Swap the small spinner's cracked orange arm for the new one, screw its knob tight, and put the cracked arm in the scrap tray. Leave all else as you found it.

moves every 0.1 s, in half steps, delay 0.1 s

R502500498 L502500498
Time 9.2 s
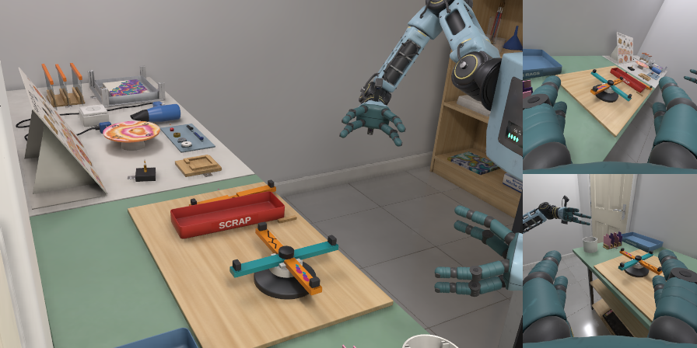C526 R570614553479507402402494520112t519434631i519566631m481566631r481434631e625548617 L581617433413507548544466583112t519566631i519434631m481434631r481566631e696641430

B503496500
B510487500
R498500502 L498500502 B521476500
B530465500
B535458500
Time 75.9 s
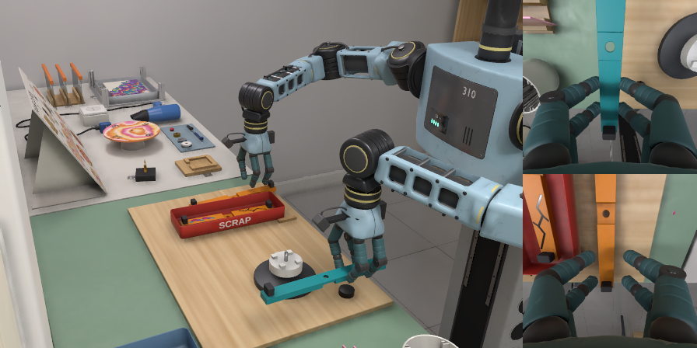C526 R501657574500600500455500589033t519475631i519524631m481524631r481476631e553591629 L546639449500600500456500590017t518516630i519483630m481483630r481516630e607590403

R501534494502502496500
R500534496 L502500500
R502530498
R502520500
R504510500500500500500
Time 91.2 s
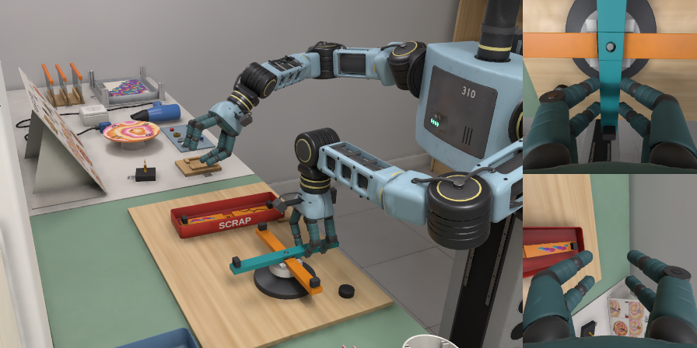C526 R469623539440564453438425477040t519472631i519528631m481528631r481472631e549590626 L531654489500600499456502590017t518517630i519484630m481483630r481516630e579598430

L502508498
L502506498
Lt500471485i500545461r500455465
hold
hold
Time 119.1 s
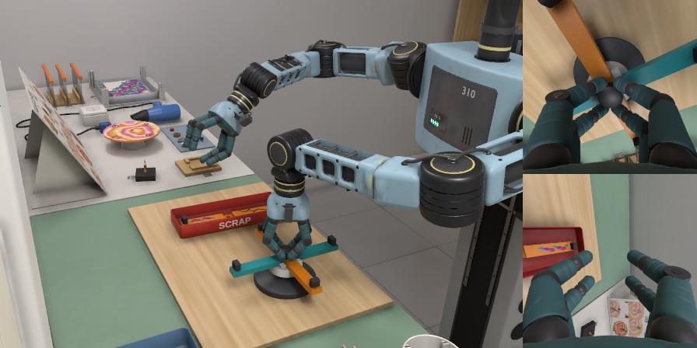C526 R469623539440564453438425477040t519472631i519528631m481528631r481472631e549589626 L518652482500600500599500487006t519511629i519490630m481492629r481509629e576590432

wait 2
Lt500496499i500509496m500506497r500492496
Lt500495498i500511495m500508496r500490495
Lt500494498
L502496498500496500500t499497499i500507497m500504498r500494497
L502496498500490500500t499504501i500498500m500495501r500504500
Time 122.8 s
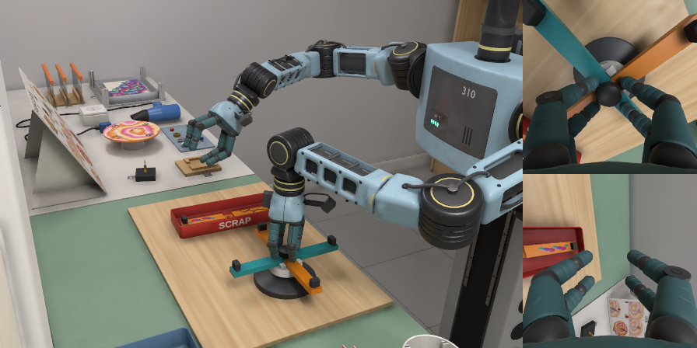C526 R469623539440564453438425477040t519472631i519528631m481528631r481472631e549589626 L518651482500600500485500401026t519521631i519479631m481480631r481520631e578601435

L502500498500406500500
L502500498500448500500
hold
hold
hold
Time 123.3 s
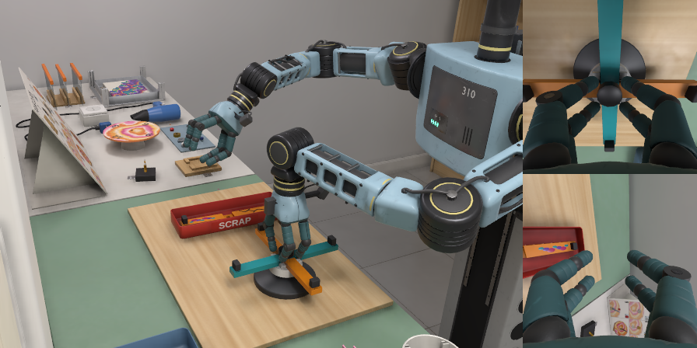C526 R469623539440564453438425477040t519472631i519528631m481528631r481472631e549589626 L518651482500600500544500410026t519521631i519479631m481480631r481520631e578603436

hold
Lt500495500i500505500m500505500r500495500
hold
Lt500495500m500505500
Lt500495500i500505500m500505500r500495500
Li500505500m500504500r500496500
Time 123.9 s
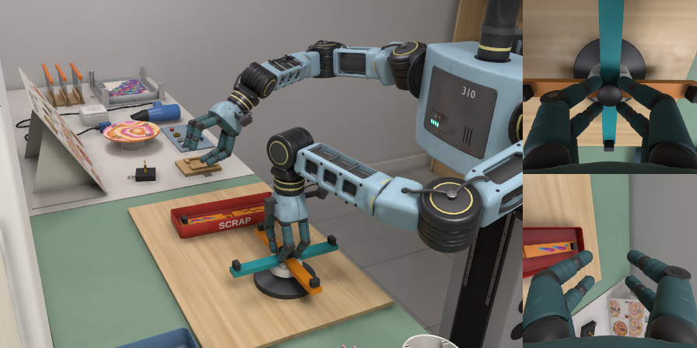C526 R469623539440564453438425477040t519472631i519528631m481528631r481472631e549589626 L518651482500600500544500410016t519516631i519483631m481484631r481516631e578603436

Lt500496499i500505499m500504499r500496499
Lt500494497i500509496m500508496r500492496
Lt500495497i500507497m500507497r500494497
L504500498500524500500t500494497i500509496m500508497r500493497
L504498498500566500500t500494497i500510496m500508497r500493497
L504498498500606500500t500493497i500511495m500508496r500492497
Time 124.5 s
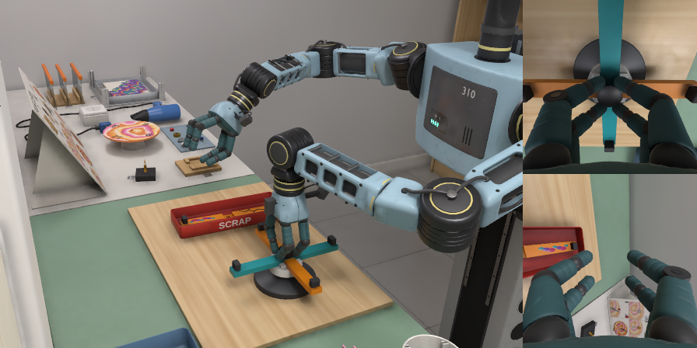C526 R469623539440564453438425477040t519472631i519528631m481528631r481472631e549589626 L518651482500600500542500409010t519512630i519487630m481489630r481511629e578603436

L502498500502630500500m500508497
L504498498502638500500i500512495m500509496r500491496
L504498498502640500500t499493497i500514494m500511495r500489495
L504498498500640500500t499491496i500516492m500512494r500487494
L502498498500640500500i500516493
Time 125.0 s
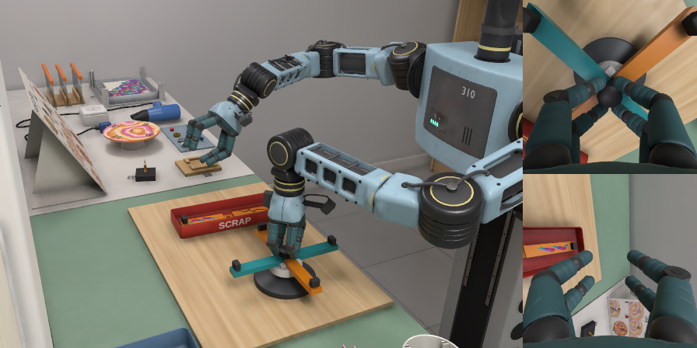C526 R469623539440564453438425477040t519472631i519528631m481528631r481472631e549589626 L518651482500600500459500409007t519511629i519488630m481491629r481510629e578600434

L502498498500640500500i500515493
L502498498500640500500t499492497
L502496496500640500500
L502496496502640500500
L502498496502640500500
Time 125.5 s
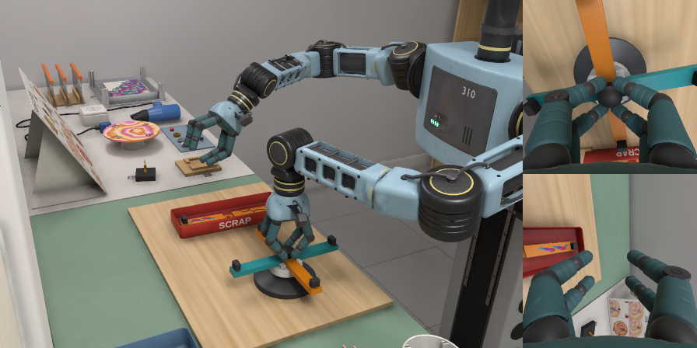C526 R469623539440564453438425477040t519472631i519528631m481528631r481472631e549589626 L518651483500600499401500485006t519510629i519488630m481491629r481509629e577597434

L502498496502640502500
L502498496500640502500
L502498498500640502500
L500498498500640500500
L500498498500640500500
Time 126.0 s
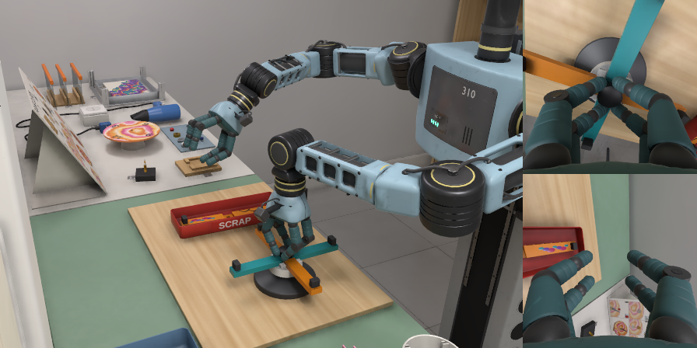C526 R469623539440564453438425477040t519472631i519528631m481528631r481472631e549589626 L518652483500600500434500576006t519510629i519489630m481491629r481509629e576594433

L500498498502640500500
L500498498502640500500
L500496498500640500500
L500498498500640500500
L500498498500642500500
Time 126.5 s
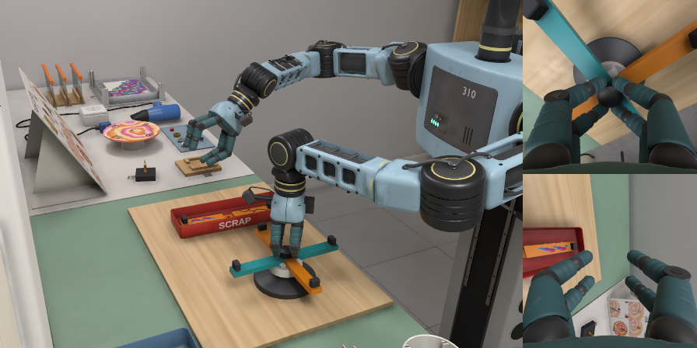C526 R469623539440564453438425477040t519472631i519528631m481528631r481472631e549589626 L518652482500600500528500596006t519510629i519489629m481491629r481509629e576592433

L500498498502642500500
L502498498502640500500
L502498498502640500500
L502498500500640500500
L502498500500640500500i501515493r501488495
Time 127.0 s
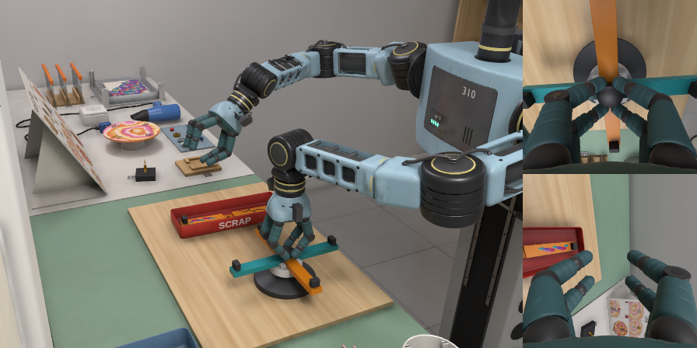C526 R469623539440564453438425477040t519472631i519528631m481528631r481472631e549589626 L518652482500600500596500527006t519510629i519489629m481491629r481509629e576590432

L502498500500616500500i501515493m501511496r501488495
L502498500500574500500
hold
Lt499494498i501513494m501508497r501491496
Lt499496498i501510495m501505497r501493497
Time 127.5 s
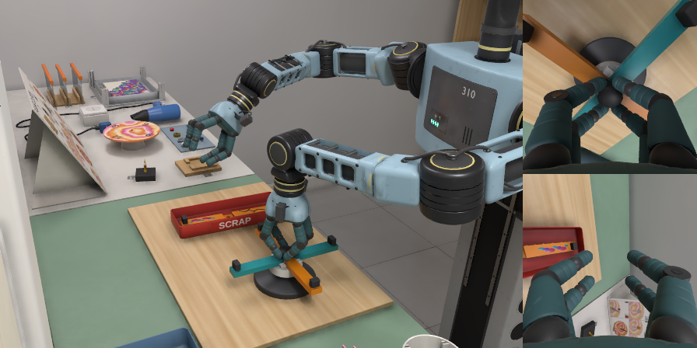C526 R469623539440564453438425477040t519472631i519528631m481528631r481472631e549589626 L518652482500600500591500458006t519510629i519489629m481491629r481509629e576589433

Li501510495m501505497r501493497
Lt499496499i501507497m501504498r501495498
L502498498500496500500t500498499i500503499m500502499r500498499
L502496498500492500500t500501500i500499500m500499500r500501500
L502496498500484500500t500503500i500497500m500497500r500503500
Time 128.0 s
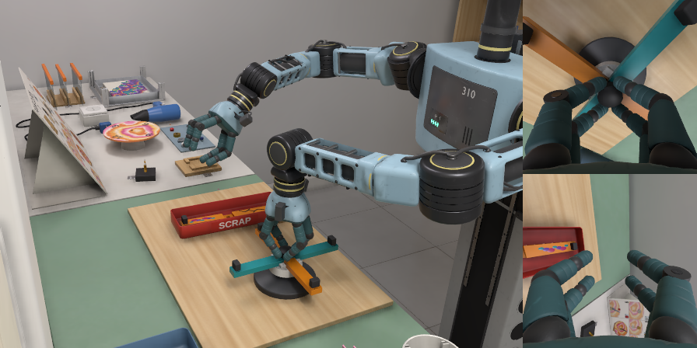C526 R469623539440564453438425477040t519472631i519528631m481528631r481472631e549589626 L518652482500600500590500457007t519512630i519488629m481490629r481510629e575589433

L502496498500474502500t500505500i500495500m500495500r500505500
L504496498500440502500t500507501i500492501m500491501r500508501
L504496498500406502500t499507500i500491501m500490501r500509501
L504498500500378500500t499505501i500495501m500494501
L502498500500368500500t499502501i500498501m500497501r500503501e502518504
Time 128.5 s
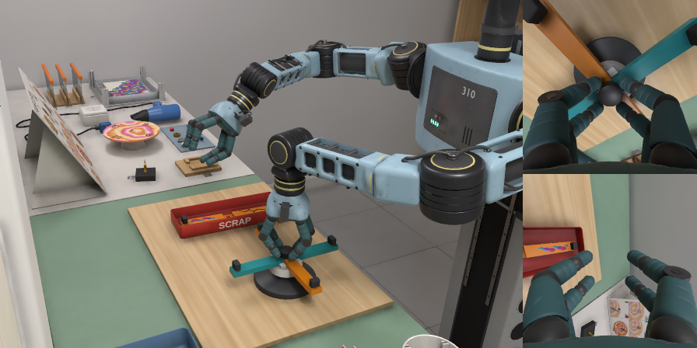C526 R469623539440564453438425477040t519472631i519528631m481528631r481472631e549589626 L518651482500600499599500486022t519519631i519481630m481483630r481517630e576589432

L502498500500364500500
L502500498500364500500t500499500
L502500498500362502500
L504500498500362502500
L504498498500362502500
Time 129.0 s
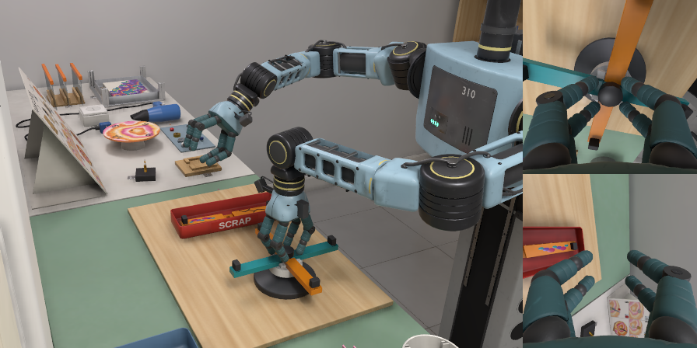C526 R469623539440564453438425477040t519472631i519528631m481528631r481472631e549589626 L518651482500600500568500573026t518521631i519479631m481480631r481521631e576592433

L502498498500364500500
L502498498500364500500
L502500500500364500500
L502500500500362500500
L504500500500362500500
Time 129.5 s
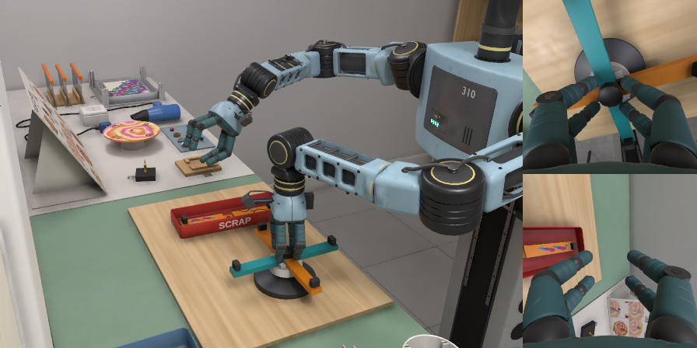C526 R469623539440564453438425477040t519472631i519528631m481528631r481472631e549589626 L518651482500600500477500597025t518520631i519479631m481480631r481520631e576594433

L504498498500362500500
L502498498498362500500
L502498498498362500500
L502500498500364500500
L502500498500364500500
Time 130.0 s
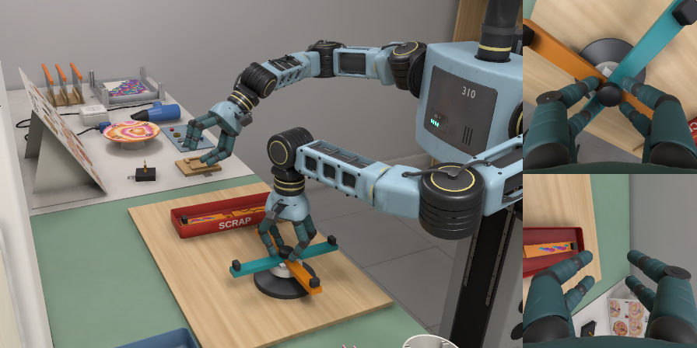C526 R469623539440564453438425477040t519472631i519528631m481528631r481472631e549589626 L518651482500600500406500535025t518520631i519479631m481480631r481520631e577596433

L502498498500364500500
L504500500500362500500
L504498500500362500500
L502498498498362500500
L502500498498364500500
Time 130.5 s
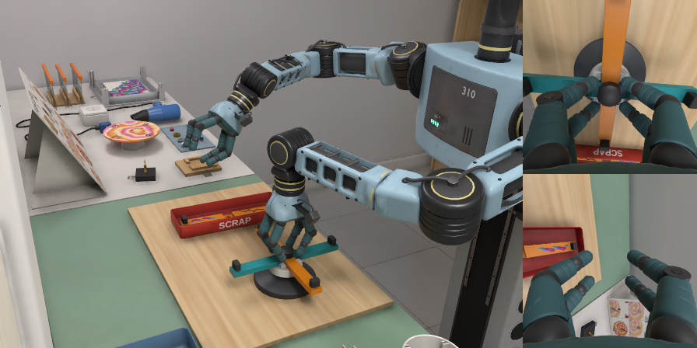C526 R469623539440564453438425477040t519472631i519528631m481528631r481472631e549589626 L518651482500600500419500441025t518520631i519479631m481480631r481520631e577598434

L502500498500364500500
L502500500500362500500
L504498500500362500500
L504498500500370500500
L502498498500406500500
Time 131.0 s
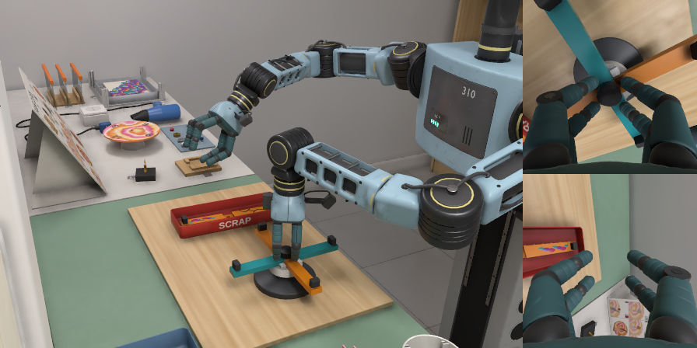C526 R469623539440564453438425477040t519472631i519528631m481528631r481472631e549589626 L518651482500600500504500400025t518520631i519479631m481480631r481520631e578602435

L502500498
hold
hold
hold
hold
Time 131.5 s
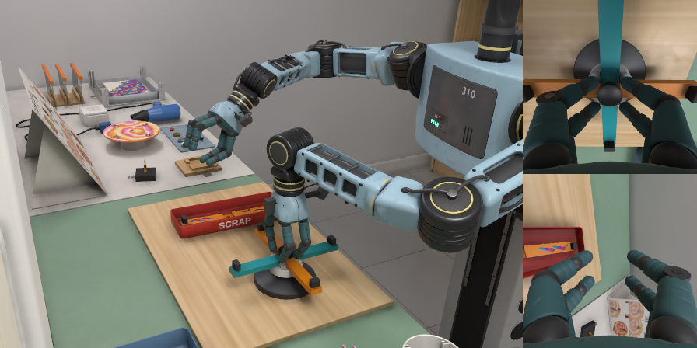C526 R469623539440564453438425477040t519472631i519528631m481528631r481472631e549589626 L518651482500600500544500410025t518520631i519479631m481480631r481520631e578603435

Lt500495500i500505500m500505500r500495500
hold
Li500505500r500495500
Lt500495500i500505500m500505500r500495500
Lt500499500i500502500m500502500r500498500
Lt500495498i500508497m500508497r500492497
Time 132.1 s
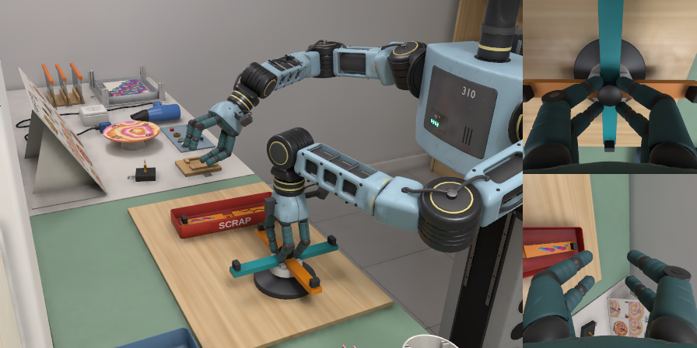C526 R469623539440564453438425477040t519472631i519528631m481528631r481472631e549589626 L518651482500600500544500410014t518515631i519485631m481485631r481515631e578603435

Lt500492497i500513495m500512495r500488495
Lt500495498i500508497m500507497r500493497
L504498498500522502500t500495498i500508497m500506498r500494498
L504498498500564502500t500494497i500510496m500506497r500493497
L504498498500602500500t500493497i500511495m500507497r500492497
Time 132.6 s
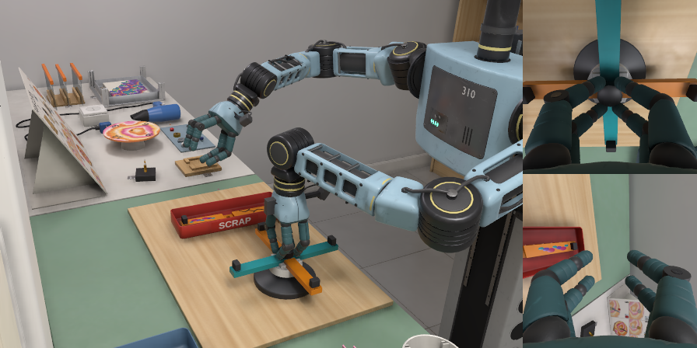C526 R469623539440564453438425477040t519472631i519528631m481528631r481472631e549589626 L518651482500600500538500408010t519513630i519487630m481490629r481511630e578603435

L502498498500626500500t500493497i500512495m500510496r500490496
L502498498500634500500t500492497i500514494m500511495r500489495
L504498498500636500500t500491496i500515493m500513494r500487494
L504498498500636500500t499490496i500517492m500514493r500486493
L504498498500636500500r500486493
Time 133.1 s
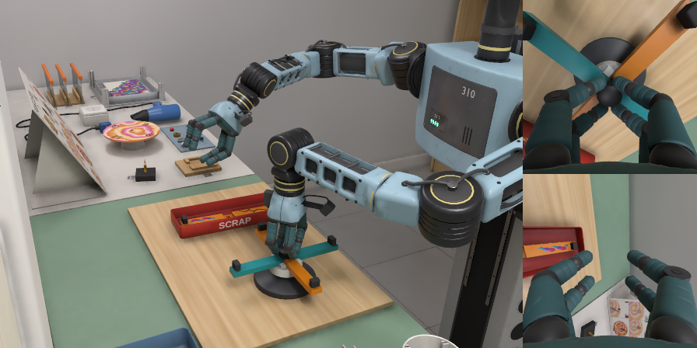C526 R469623539440564453438425477040t519472631i519528631m481528631r481472631e549589626 L518651482500600500452500412006t519511629i519488630m481491629r481509629e577600434

L502496498500636500500
L502496498500636500500
L502496498500636500500
L502498496502636500500
L502496496502636500500
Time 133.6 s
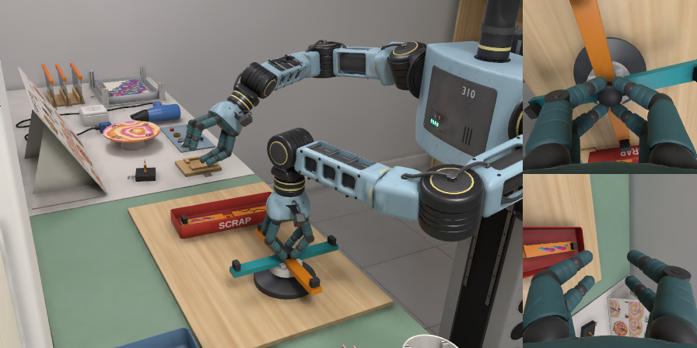C526 R469623539440564453438425477040t519472631i519528631m481528631r481472631e549589626 L518651483500600500400500490006t519510629i519489630m481491629r481509629e577597434

L502496496500634500500
L502496496500634502500
L502498496500636502500
L502498496502636500500
L502496498500636500500
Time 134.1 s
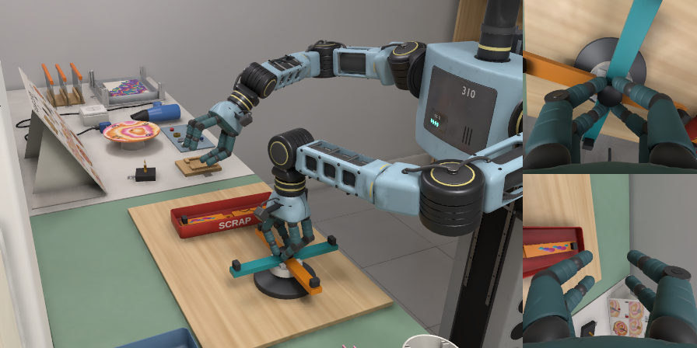C526 R469623539440564453438425477040t519472631i519528631m481528631r481472631e549589626 L518651483500600500436500577005t519510629i519489630m481491629r481509629e576594433

L500496498500636500500
L500496498500636500500
L500496498502636500500
L500498498502636500500
L500498498502636500500
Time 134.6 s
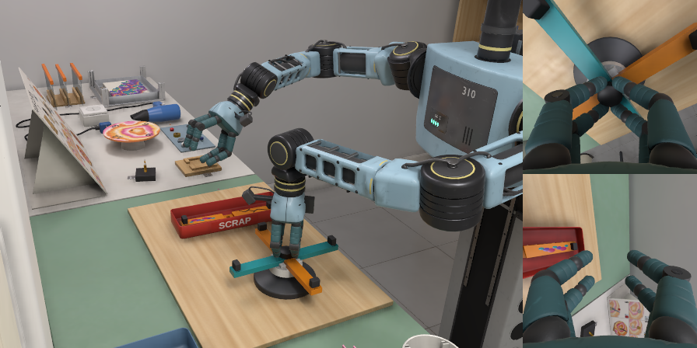C526 R469623539440564453438425477040t519472631i519528631m481528631r481472631e549589626 L518652482500600500527500596005t519510629i519489630m481491629r481509629e576592433

L502498498500636500500
L502496498500630500500
L502496498500622500500
L502498498500606500500
L502496500500592500500
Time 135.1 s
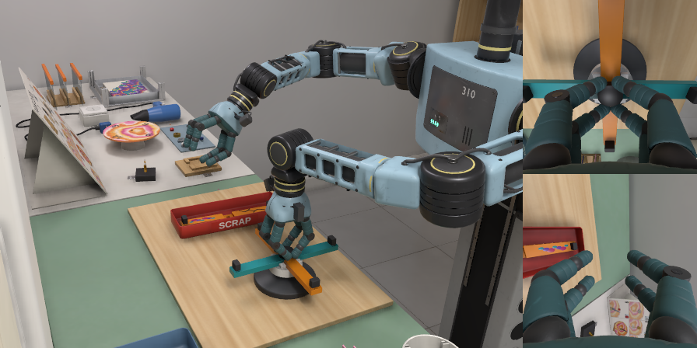C526 R469624539440565453438425477040t519472631i519528631m481528631r481472631e549589626 L518652482500600500593500537005t520510629i519489630m481494628r481509629e576590432

L502496500500576500500
L504496500500566500500
L504496500500550500500
hold
L504496500500514500500
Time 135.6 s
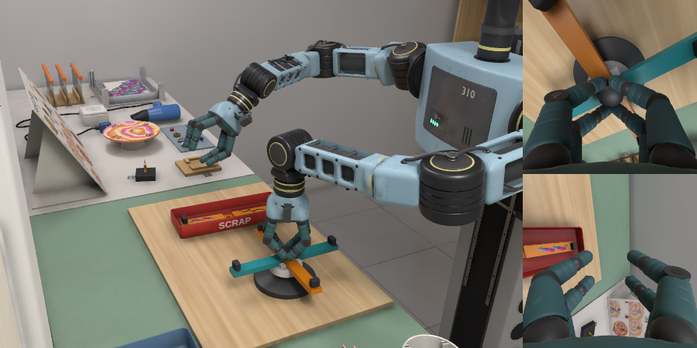C526 R469624539440565453438425477040t519472631i519528631m481528631r481472631e549589626 L517652482500600500599500489001t521506628i519489630m481497627r481509629e576589432

Lt497496498i500516493m500507497r500487494
Lt497497499i500514494m500505498r500488495
Lt497498499m500504498r500489495
Lt498499499i500513495r500490496
Lt498503500i500508497m500498500r500495498
Lt498510502i500498500m500489503r500505501
Lt498515503i500491501m500482504r500512502
Lt498516503i500490501m500481504r500513502
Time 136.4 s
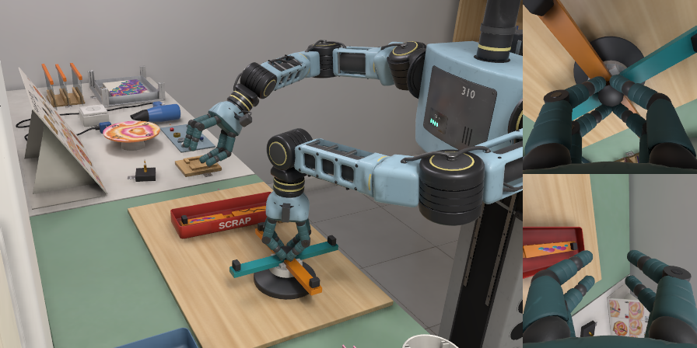C526 R469623539440564453438425477040t519472631i519528631m481528631r481472631e549589626 L517652482500600499599500486007t521510629i519487630m481494628r481511630e576589433

Lt498513502i500490501m500482503r500512502
Lt499505501i500495501m500491501r500505501
Lt499500500i500499500m500498500r500501500
hold
hold
hold
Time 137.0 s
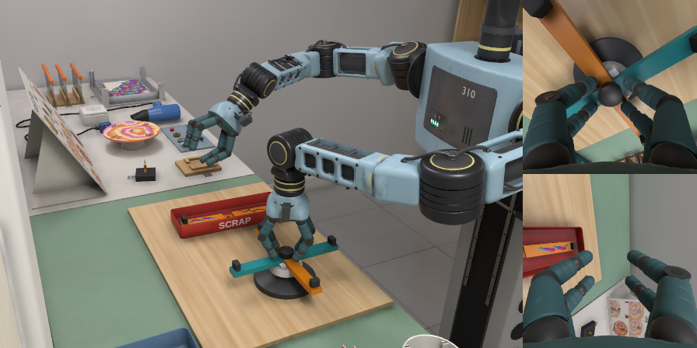C526 R469623539440564453438425477040t519472631i519528631m481528631r481472631e549589626 L518651482500600500599500485029t519522631i519478631m481477631r481522631e576589433

Lm500501500
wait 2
L502478498t500512500i500488500m500489500r500512500
L502458498t500521500i500479500m500479500r500521500
L505434494502500504500
L507422487503500508500
L515424467508500519500
